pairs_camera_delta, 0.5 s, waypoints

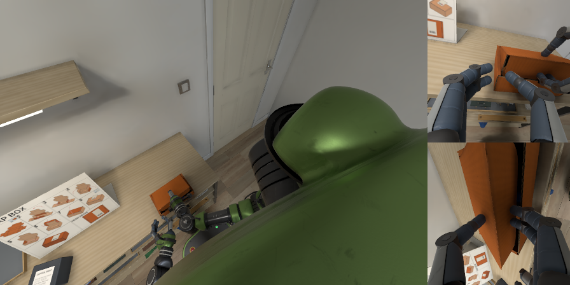R -231 323 836, -38 8 92, 51 85 14, 40, tips 0 -30 145, 12 27 147, -12 26 146. L -287 418 763, -54 -45 72, 80 -54 26, 21, tips 0 20 145, 12 -19 147, -12 -19 146. Base. Camera 1778, 0 -57 -82

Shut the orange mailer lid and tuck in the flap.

R: position x=+9 y=+12 z=-6 rotation rx=-23.0 ry=+15.9 rz=-10.3 grip=+10 thumb thumb_x=+0 thumb_y=-4 thumb_z=+0 index index_x=+0 index_y=+5 index_z=+0 middle middle_x=+0 middle_y=+5 middle_z=+0 | L: position x=+0 y=+0 z=+0 grip=-1 thumb thumb_x=+0 thumb_y=+0 thumb_z=+0 index index_x=+0 index_y=+0 index_z=+0 middle middle_x=+0 middle_y=+1 middle_z=+0 | base forward=+0 left=+0 turn_left=+0.0
